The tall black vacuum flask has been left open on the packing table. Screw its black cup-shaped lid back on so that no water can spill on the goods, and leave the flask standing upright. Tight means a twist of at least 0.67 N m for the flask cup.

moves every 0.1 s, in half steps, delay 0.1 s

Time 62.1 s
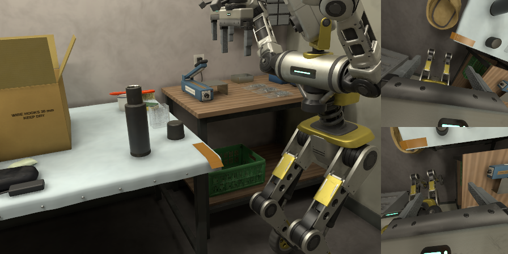C520 R536523583500600500453500588110e581494633 L538527495500600500453500588110e601491465

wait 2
R499502498497504499500
R499504494493508500500
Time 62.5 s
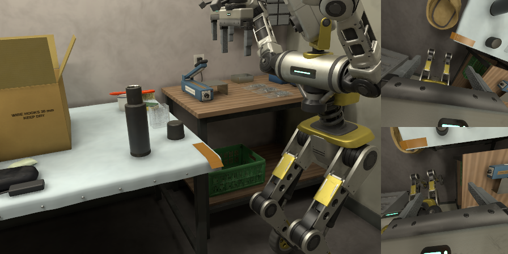C520 R536523583500600500453500589110e581494633 L538527495500600500453500588110e601491465

R496508489487514498500
R493510483482520497500
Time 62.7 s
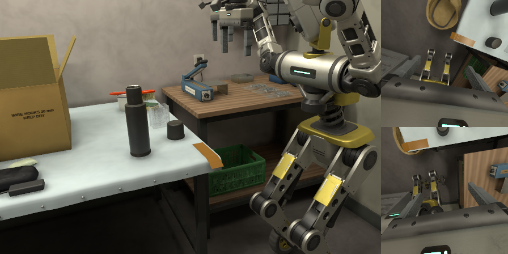C520 R536524582500600497457503590110e581494633 L538527495500600500453500588110e601491465

R492512479476526495500
R490512476471532494500
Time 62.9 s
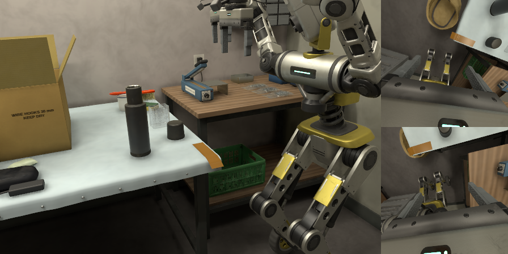C520 R535525580501599489465511593110e581495634 L538527495500600500453500588110e601491465

R490510471466538490500e505518520
R487508466461544485500e505520520
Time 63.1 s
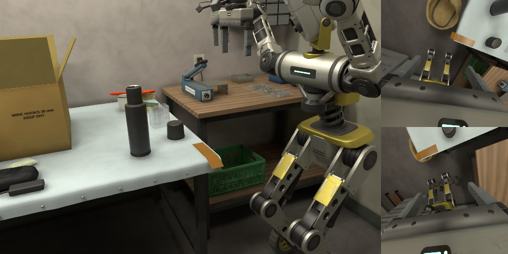C520 R534526577502597478477522595110e581497636 L538527495500600500453500588110e601491465

R484506461458550480500e503524521
R480502458454554473500
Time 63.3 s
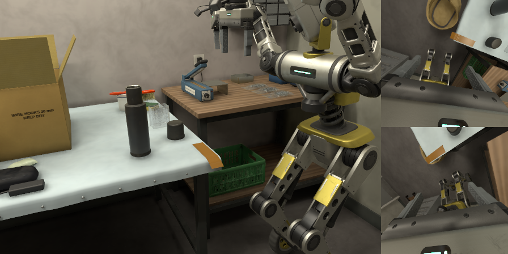C520 R533527573502593463495537593110e581499639 L538527495500600500453500588110e601491465

R476494459450558466500
R473488458446560460500
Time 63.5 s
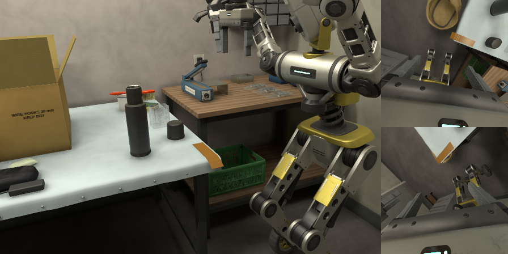C520 R530527569503585447518552584110e581502641 L538527495500600500453500588110e601491465

R469482458444562452500
R462476462441564442500e493542527
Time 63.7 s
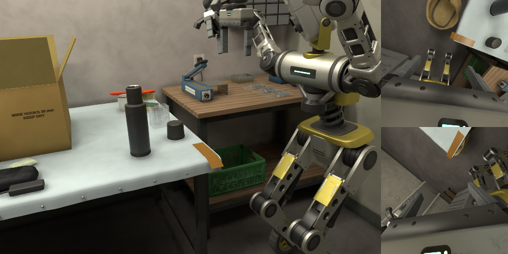C520 R527525564501572430545562565110e581506644 L538527495500600500453500588110e601491465

R454472469440564433500e491548528
R448470475439562422500e489548525
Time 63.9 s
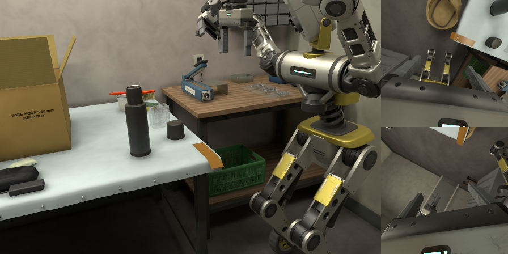C520 R523523560497555416571560537110e581510646 L538527495500600500453500588110e601491465

R442472483436558414500e489546520
R433476493435554408500e486546520
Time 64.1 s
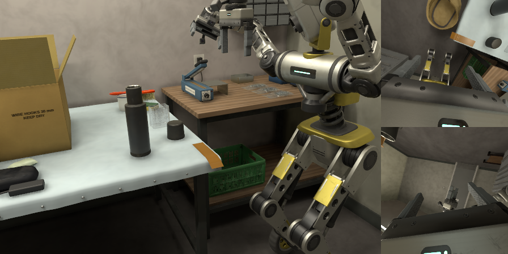C520 R517519558491536407591540507110e580515649 L538527495500600500453500588110e601491465

R427484501434550402500e485546518
R422496506432546396500e483546515
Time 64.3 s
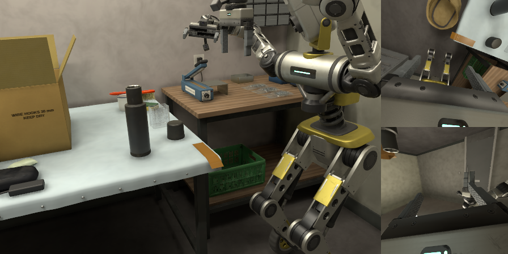C520 R510517557482517403598505482110e578520651 L538527495500600500453500588110e601491465

R421510511433542393500e481546511
R419526515432538391500e478548510
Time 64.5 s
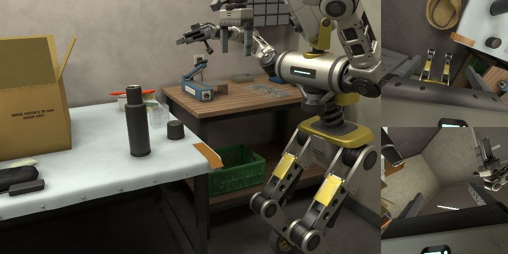C520 R501517558469502405588462471110e576525653 L538527495500600500453500588110e601491465

R421544519432536391500e475544505
R425562518434534390500e477542504
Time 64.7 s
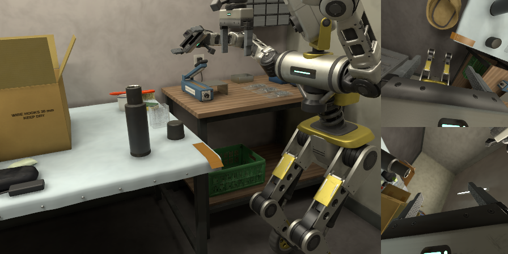C520 R491522560452492412552417479110e572532654 L538527495500600500453500588110e601491465

R431578517437534391500e479538503
R442594515440532394500
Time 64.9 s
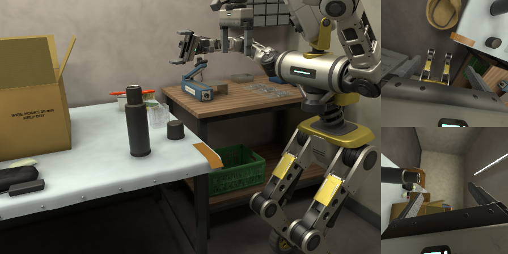C520 R485528562442493419523403492110e571534654 L538527495500600500453500588110e601491465

R456606512443534399500
R468616509448536403500
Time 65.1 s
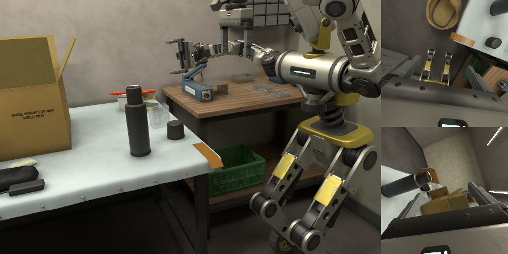C520 R479539563432501427484402514110e569538654 L538527495500600500453500588110e601491465

R482620506456536408500
R495624507460536412500
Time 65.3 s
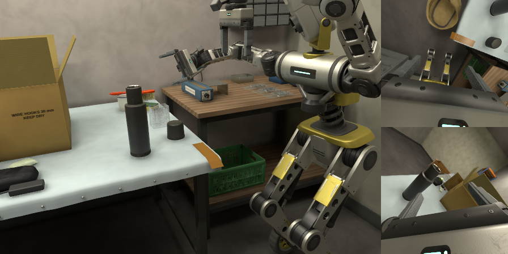C520 R476551564425513435455418535110e566543654 L538527495500600500453500588110e601491465

R508622507466538418500
R519616510473538426500
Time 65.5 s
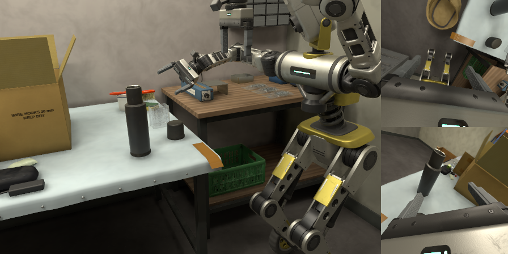C520 R476564565424529442438441552110e564544653 L538527495500600500453500588110e601491465

R528608509480536433500e481514495
R532596511486534441500e483516494
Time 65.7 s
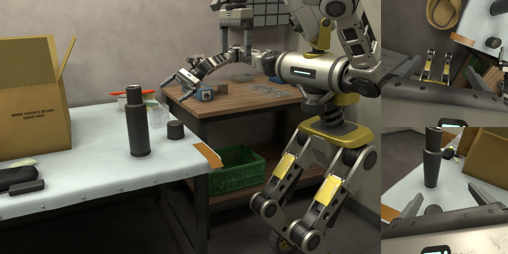C520 R479579566427547451434469569110e561546652 L538527495500600500453500588110e601491465

R534580510491530449500e483512494
R535570512495528456500e486508496
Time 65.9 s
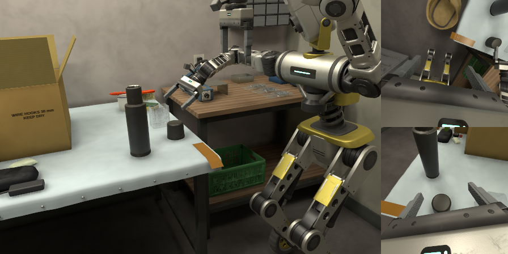C520 R482586567430557456437481575110e560547652 L538527495500600500453500588110e601491465

R534556510496524465500e488506495
R528544509497520471500e492504498
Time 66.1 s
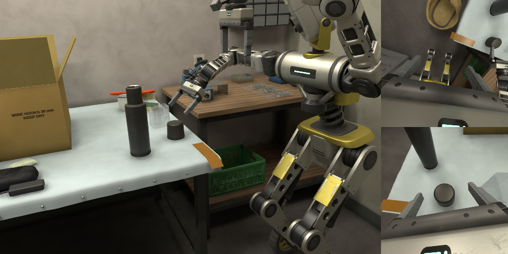C520 R486593568436566461443492581110e558548651 L538527495500600500453500588110e601491465

R521532508500514479500e492504498
R515520505501508486500e495502499
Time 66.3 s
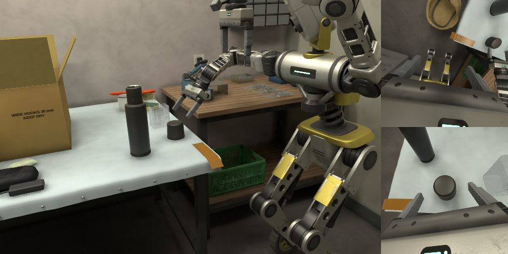C520 R489597569440572465448498585110e558548651 L538527495500600500453500588110e601491465

R508510502500504493500e496502500
Re500500500
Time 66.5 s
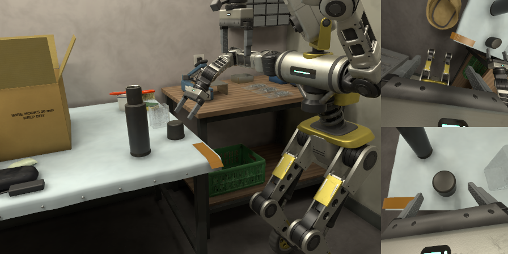C520 R490599570442574466450500587110e557549650 L538527495500600500453500588110e601491465

hold
hold
hold
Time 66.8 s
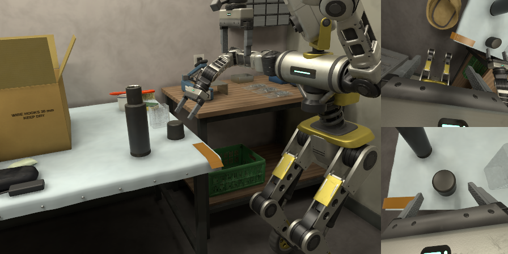C520 R490599570442574467450500587110e557549650 L538527495500600500453500588110e601491465

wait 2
R494508497
R489516493
R479528487
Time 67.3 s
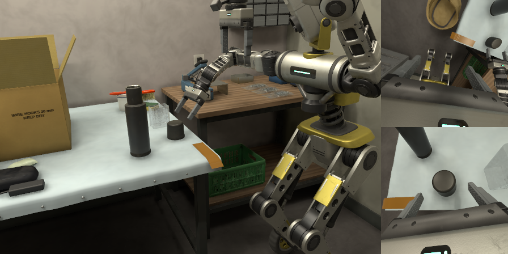C520 R490600569442574467450500587110e556549650 L538527495500600500453500588110e601491465

R467540482
R459550478
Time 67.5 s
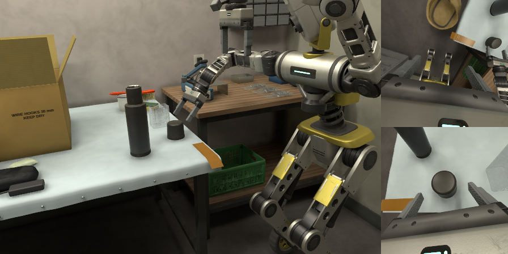C520 R488603568442574467450500587110e554550649 L538527495500600500453500588110e601491465

R456554477
R463546480
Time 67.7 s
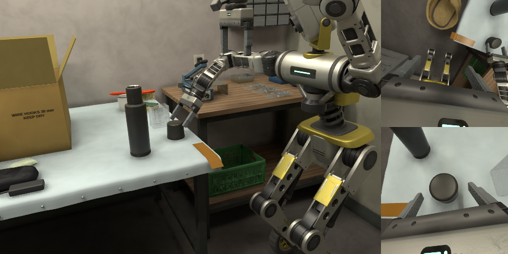C520 R483608566442574467450500587110e549552646 L538527495500600500453500588110e601491465

R472534484
R486520492
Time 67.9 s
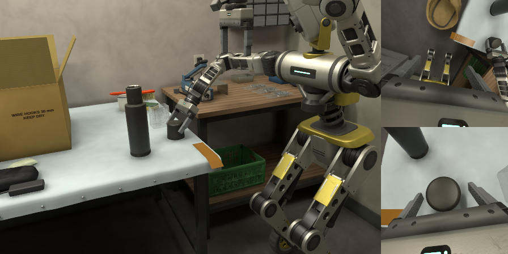C520 R479613563442574467450500587110e545554643 L538527495500600500453500588110e601491465

hold
R500500500
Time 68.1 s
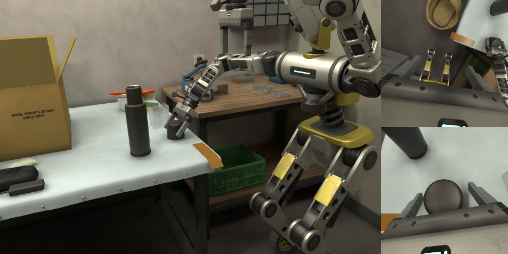C520 R477616562442574467450500587110e543555641 L538527495500600500453500588110e601491465

R500498500500500500460
R500500500500500500460
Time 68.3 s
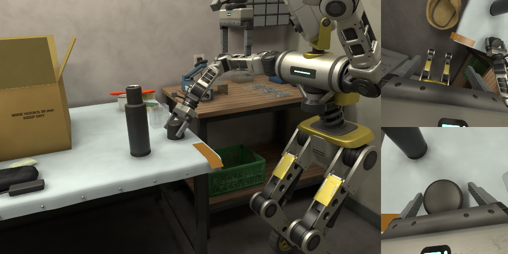C520 R477616562442574467450500587110e543555641 L538527495500600500453500588110e601491465

R500500500500500500460
R500500500500500500460
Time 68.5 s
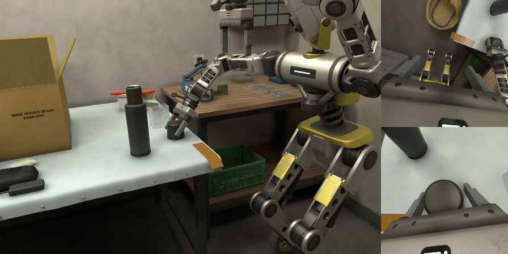C520 R477616562442574467450500587077e543555641 L538527495500600500453500588110e601491465

R500500500500500500490
R500500500500500500490
R500500500500500500490
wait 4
R500488500
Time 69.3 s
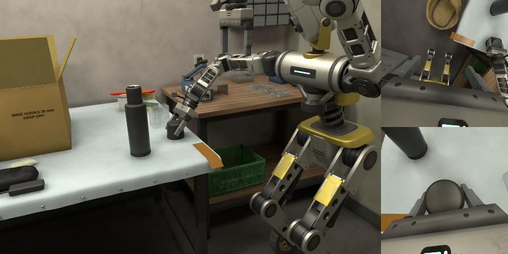C520 R477616562442574467450500587077e543555641 L538527495500600500453500588110e601491465

R499474498
R495450496
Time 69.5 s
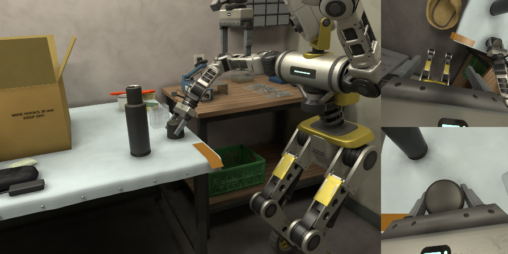C520 R477614562442574467450500587077e543555641 L538527495500600500453500588110e601491465

R493432492500502500500
R488414488500504500500e493482495
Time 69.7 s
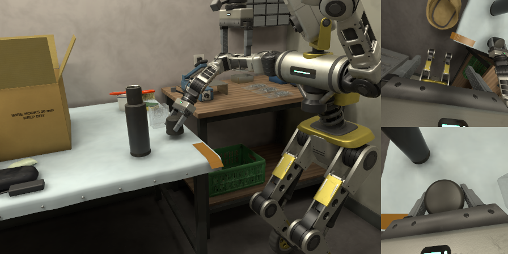C520 R476608562442574467450500587077e544554641 L538527495500600500453500588110e601491465

R484402481500504500500e483480487
R480396477500506500500e476482482
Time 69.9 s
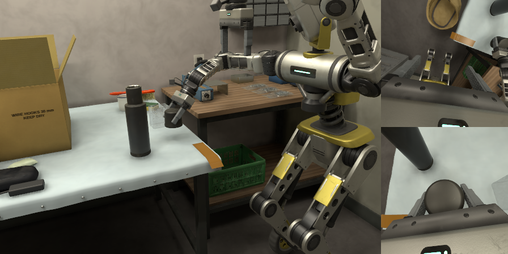C520 R475598560441574468452500588077e543552641 L538527495500600500453500588110e601491465

R480398477500506500500e469486474
R479396475500506500500e469482467
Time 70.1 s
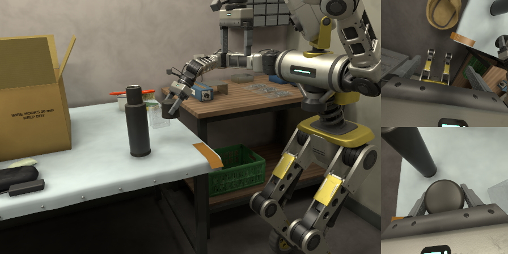C520 R473588558441574469454500589077e541550639 L538527495500600500453500588110e601490465

R479396475500506500500e467476464
R479396475500506500500
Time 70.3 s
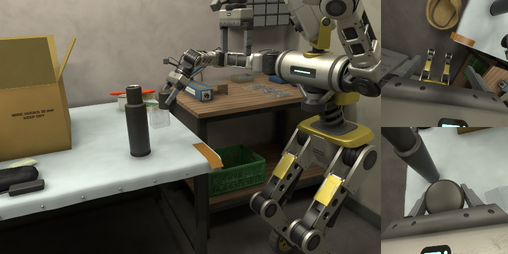C520 R471576555440574470456500590077e537548636 L538527495500600500453500588110e601490465

R479396475500506500500
R480396474500506500500
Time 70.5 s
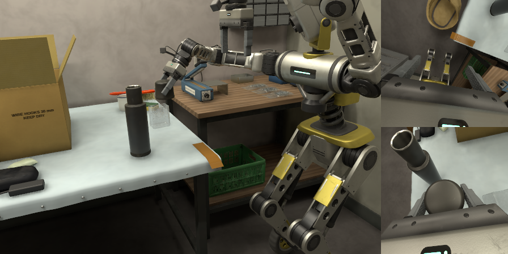C520 R469565553440575471457500590077e534545632 L538527495500600500453500588110e601491465

R478400474501506502500
R475412468
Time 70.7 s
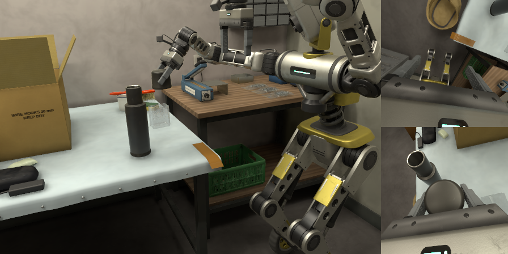C520 R466554550439575473459500591077e530542626 L538527495500600500453500588110e601491465

R469428463498504501500e476460442
R461454453
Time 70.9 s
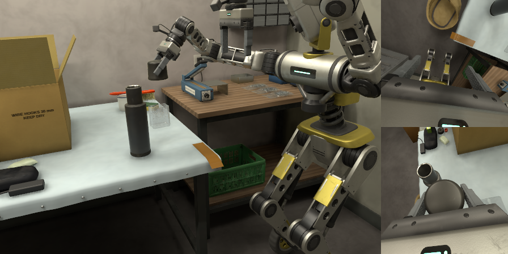C520 R464545546439575474460500592077e526538620 L538527495500600500453500588110e601491465

R453478444501502502500
R447500436
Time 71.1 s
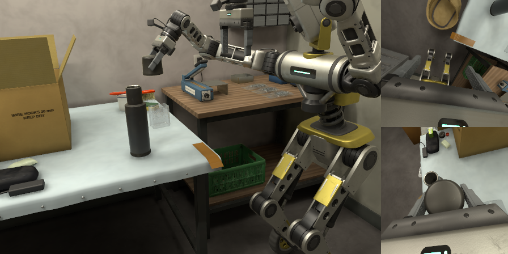C520 R459541541439575474461501592077e524534613 L538527495500600500453500588110e601491465

R445512433
R449516437
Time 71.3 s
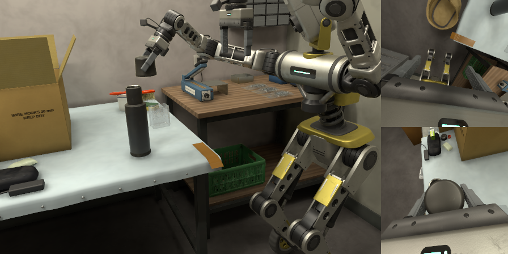C520 R453541534439575475462500592077e521533605 L538527495500600500453500588110e601491465

R456514445
R468510461
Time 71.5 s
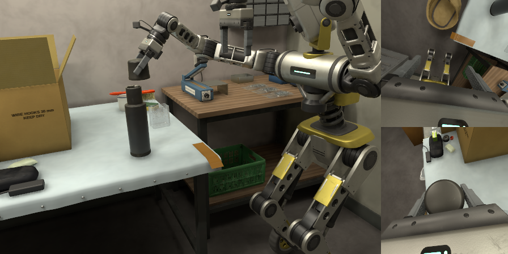C520 R448543528439575475462500592077e519532597 L538527495500600500453500588110e601491465

R481506476
R492504491
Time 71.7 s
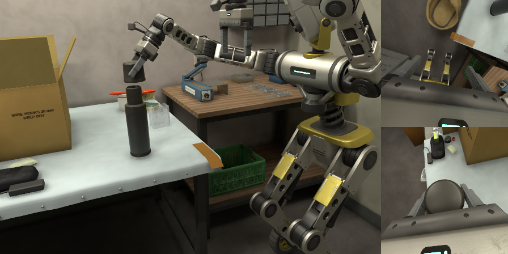C520 R445544524438575475462500592077e518532591 L538527495500600500453500588110e601491465

R498502497
hold
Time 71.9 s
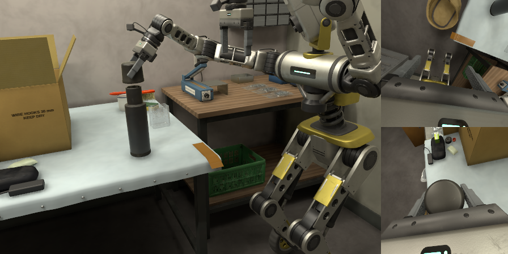C520 R444544523438574475462500592077e518532590 L538527495500600500453500588110e601491465

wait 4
R498506501
R498514501
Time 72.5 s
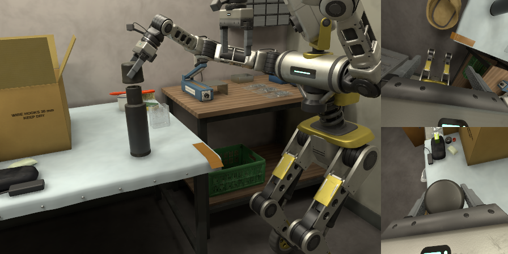C520 R444544523438574475462500592077e518532590 L538527495500600500453500588110e601491465

R500522500497500499500
R500524500
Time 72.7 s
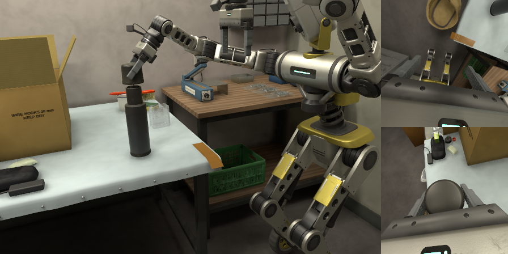C520 R444546523438574475462500592077e518533590 L538527495500600500453500588110e601491465

R500520500e500502507
R500514500
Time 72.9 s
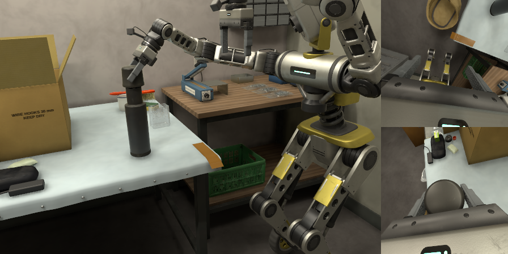C520 R444548523438574474462501592077e518535591 L538527495500600500453500588110e601491465

R500506500
hold
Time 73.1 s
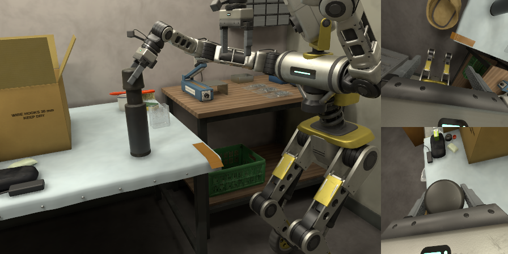C520 R444550523438574474462501592077e518534592 L538527495500600500453500588110e601491466

hold
hold
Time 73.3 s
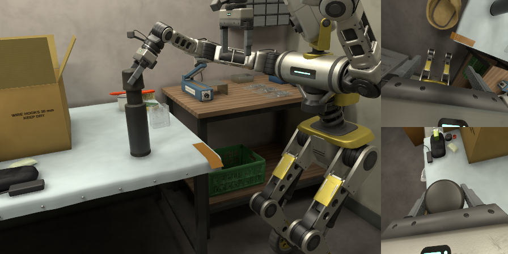C520 R444550523438574474462501592077e518535592 L538527495500600500453500588110e601491466

R500508500
R500518500
R500530500
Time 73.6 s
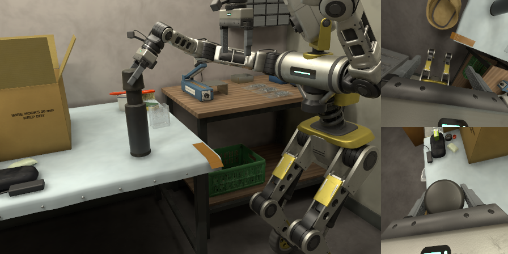C520 R444551523438574474462501592077e518535592 L538527495500600500453500588110e601491466

R500538500
R502540499
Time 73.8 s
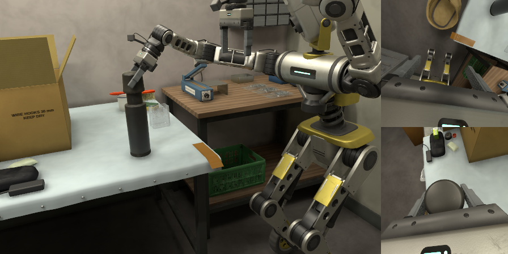C520 R444554523438574474462501592077e518537593 L538527495500600500453500588110e601491466

R500538500
R500528500
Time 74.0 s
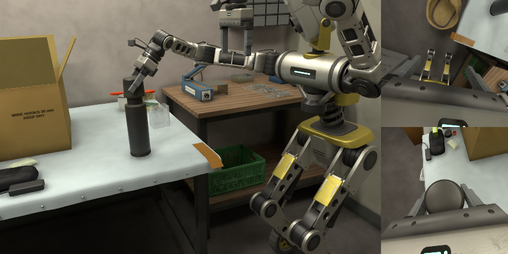C520 R444558523438574474462501592077e518539594 L538527495500600500453500588110e601491466

R500520500
hold
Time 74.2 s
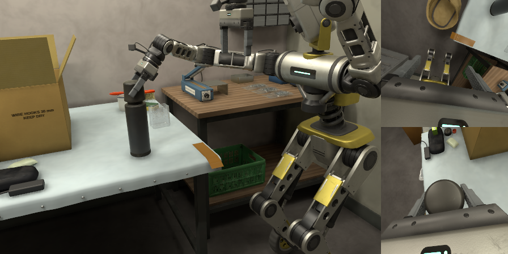C520 R444562523438574474462501592077e517540595 L538527495500600500453500588110e601491466

hold
R500504500
